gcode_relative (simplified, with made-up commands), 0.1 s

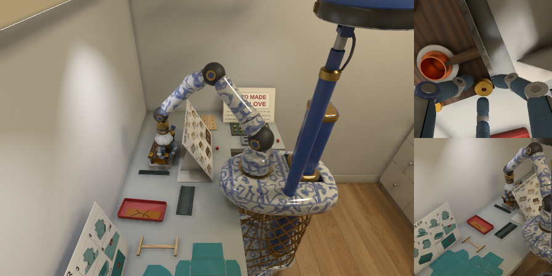R 509 -159 102, -1 0 -100, -55 84 0, 32, tips 0 -24 147, 21 12 146, -21 12 146. Base. Camera 308 827 993, -1 -78 -62, -100 1 1

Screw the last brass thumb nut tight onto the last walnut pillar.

G91 G1 X-0.2 Y0.4 Z-0.1 A0.2 B-0.1 C3.2 S26.2
M100 (thumb) 0.0 4.0 0.0
M100 (index) -3.5 -2.0 0.0
M100 (middle) 4.4 -2.0 0.1
